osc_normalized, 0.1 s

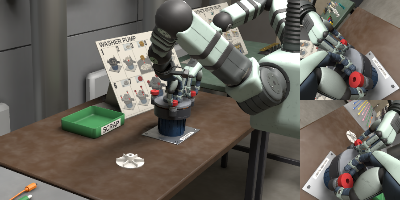R 390 -50 136, -1 -1 -100, 15 99 -1, 34, tips 12 16 104, 20 63 105, 5 63 105, -8 34 55. L 393 71 139, 0 0 -100, -14 99 0, 36, tips 13 -15 105, 20 -63 105, 6 -63 105, -8 -34 55. Base. Camera -331 1405 643, 49 -81 -32, -85 -53 3

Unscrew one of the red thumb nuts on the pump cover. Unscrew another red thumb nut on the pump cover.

[0.005, -0.004, 0.001, 0.000, 0.001, -0.090, 0.14, 0.000, 0.000, 0.000, 0.000, 0.000, 0.000, 0.000, 0.000, 0.000, 0.000, 0.000, 0.000, 0.000, 0.000, 0.000, 0.000, 0.001, -0.090, 0.12, 0.000, 0.000, 0.000, 0.000, 0.000, 0.000, 0.000, 0.000, 0.000, 0.000, 0.000, 0.000, 0.000, 0.000, 0.000]
